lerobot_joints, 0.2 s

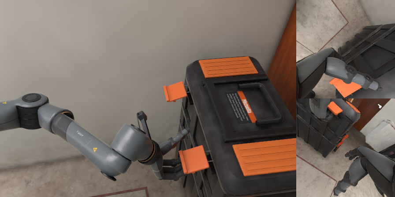R joints 46 47 -36 119 39 -94 57, 592 -132 502, 0 0 -100, 100 0 0, 96, tips 17 -13 122, 29 106 124, 6 107 125, -18 107 121. L joints 71 33 -55 78 46 -76 -128, 785 86 538, 96 -5 -27, 27 -1 96, 47, tips 72 24 104, 23 -37 109, 6 -41 109, -12 -41 108. Torso joints 114. Camera 587 -332 1268, 14 68 -72, 98 -19 1
{"right_j1.pos": 45.7, "right_j2.pos": 47.5, "right_j3.pos": -36.5, "right_j4.pos": 118.5, "right_j5.pos": 39.1, "right_j6.pos": -94.0, "right_j7.pos": 57.5, "right_grip.pos": 100, "right_thumb_x.pos": 16.8, "right_thumb_y.pos": -12.7, "right_thumb_z.pos": 121.9, "right_index_x.pos": 29.1, "right_index_y.pos": 105.9, "right_index_z.pos": 123.5, "right_middle_x.pos": 5.6, "right_middle_y.pos": 107.0, "right_middle_z.pos": 124.6, "right_ring_x.pos": -18.0, "right_ring_y.pos": 106.8, "right_ring_z.pos": 121.1, "left_j1.pos": 70.9, "left_j2.pos": 33.5, "left_j3.pos": -54.8, "left_j4.pos": 78.2, "left_j5.pos": 46.0, "left_j6.pos": -75.9, "left_j7.pos": -127.9, "left_grip.pos": 49, "left_thumb_x.pos": 72.0, "left_thumb_y.pos": 24.1, "left_thumb_z.pos": 104.3, "left_index_x.pos": 23.0, "left_index_y.pos": -37.5, "left_index_z.pos": 109.5, "left_middle_x.pos": 5.6, "left_middle_y.pos": -40.9, "left_middle_z.pos": 109.5, "left_ring_x.pos": -12.3, "left_ring_y.pos": -40.6, "left_ring_z.pos": 107.5, "t1.pos": 113.8}

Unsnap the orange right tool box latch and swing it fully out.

{"right_j1.pos": 45.8, "right_j2.pos": 47.4, "right_j3.pos": -36.5, "right_j4.pos": 118.5, "right_j5.pos": 39.1, "right_j6.pos": -94.0, "right_j7.pos": 57.5, "right_grip.pos": 100, "right_thumb_x.pos": 16.8, "right_thumb_y.pos": -12.7, "right_thumb_z.pos": 121.9, "right_index_x.pos": 29.1, "right_index_y.pos": 105.9, "right_index_z.pos": 123.5, "right_middle_x.pos": 5.6, "right_middle_y.pos": 107.0, "right_middle_z.pos": 124.6, "right_ring_x.pos": -18.0, "right_ring_y.pos": 106.8, "right_ring_z.pos": 121.1, "left_j1.pos": 68.4, "left_j2.pos": 35.4, "left_j3.pos": -55.1, "left_j4.pos": 82.9, "left_j5.pos": 42.9, "left_j6.pos": -74.8, "left_j7.pos": -125.7, "left_grip.pos": 47, "left_thumb_x.pos": 72.1, "left_thumb_y.pos": 25.7, "left_thumb_z.pos": 103.6, "left_index_x.pos": 23.0, "left_index_y.pos": -34.2, "left_index_z.pos": 106.4, "left_middle_x.pos": 5.6, "left_middle_y.pos": -41.1, "left_middle_z.pos": 109.3, "left_ring_x.pos": -12.3, "left_ring_y.pos": -40.6, "left_ring_z.pos": 108.5, "t1.pos": 113.8}
